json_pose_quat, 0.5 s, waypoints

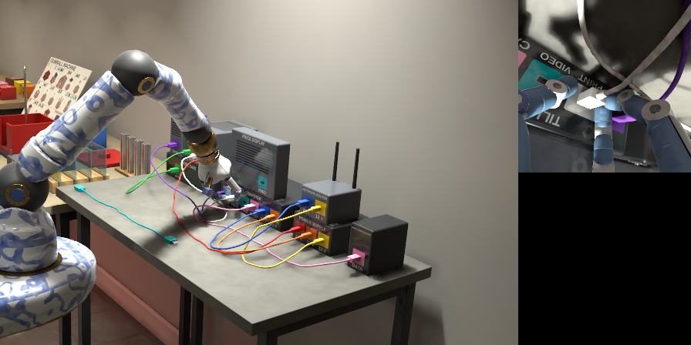R 652 87 40, 52 16 -84, -22 97 6, 19, tips 0 -38 146, 5 4 145, -8 3 147. Base. Camera -424 -1419 653, 59 75 -28, 80 -60 6
{"arm": {"position": [0.652, 0.087, 0.040], "rotation": [0.281, -0.097, 0.953, 0.058], "gripper": 0.019, "thumb": [0.000, -0.038, 0.146], "index": [0.005, 0.004, 0.145], "middle": [-0.008, 0.003, 0.147]}, "base": [0.000, 0.000, 0.000]}

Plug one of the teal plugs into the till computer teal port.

{"arm": {"position": [0.588, 0.101, 0.088], "rotation": [0.276, -0.133, 0.950, 0.065], "gripper": 0.003, "thumb": [0.000, -0.038, 0.147], "index": [0.003, 0.002, 0.145], "middle": [-0.003, 0.002, 0.144]}}
